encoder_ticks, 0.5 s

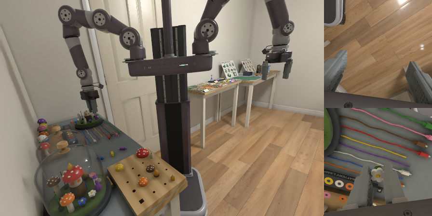R joints 87 54 13 120 -4 -7 -66, 79 -481 934, 1 0 -100, 29 96 0, 21. L joints 89 24 31 101 0 25 -89, 67 546 1057, 0 0 -100, 0 100 0, 94. Torso joints 881. Base. Camera 879 25 1199, -94 -10 -32, -8 99 -8
3033,2659,2191,3413,2003,1973,1299,21,3059,2317,2404,3192,2048,2329,1037,94,881,0,0,2048

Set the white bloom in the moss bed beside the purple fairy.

3213,2711,2112,3263,2061,2150,1062,19,3058,2316,2404,3192,2047,2328,1038,94,881,0,0,2048
